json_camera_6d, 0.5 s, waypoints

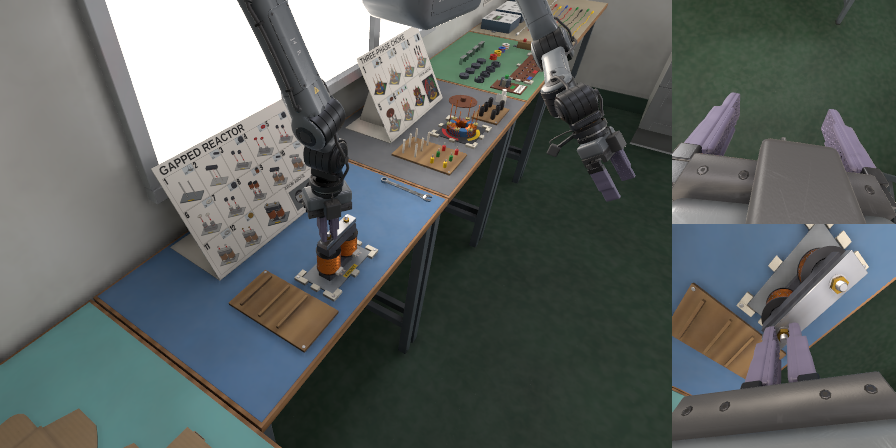R -17 20 978, 1 75 66, 95 -22 24, 14. L 638 -89 986, 52 84 11, -68 49 -54, 94. Base. Camera 799, -1 -75 -66
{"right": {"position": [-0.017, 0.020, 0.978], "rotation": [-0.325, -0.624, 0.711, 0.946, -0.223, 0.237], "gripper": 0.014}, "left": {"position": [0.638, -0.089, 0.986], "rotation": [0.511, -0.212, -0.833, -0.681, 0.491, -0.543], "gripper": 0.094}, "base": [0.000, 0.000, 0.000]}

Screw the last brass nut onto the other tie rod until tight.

{"right": {"position": [-0.017, 0.020, 0.978], "rotation": [0.171, -0.654, 0.737, 0.985, 0.105, -0.135], "gripper": 0.028}, "left": {"position": [0.637, -0.089, 0.986], "rotation": [0.511, -0.212, -0.833, -0.681, 0.491, -0.543], "gripper": 0.094}, "base": [0.000, 0.000, 0.000]}
